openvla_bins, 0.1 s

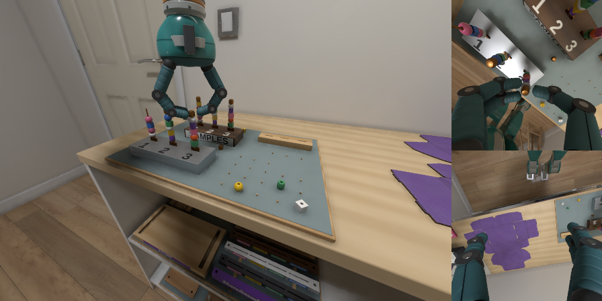R 292 -189 -64, 0 88 48, -83 -27 49, 126, tips 0 -75 146, 12 74 147, -12 74 147. L -64 -65 292, -3 88 47, 96 -11 27, 15, tips 0 17 129, 12 -15 130, -12 -15 131. Base. Head 34 29. Camera 191, 0 -88 -48

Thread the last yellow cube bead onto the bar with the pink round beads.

128 128 128 128 128 128 255 128 128 128 128 128 128 128 128 128 128 124 126 128 129 128 30 128 128 128 128 128 128 128 128 128 128 128 128 128 128
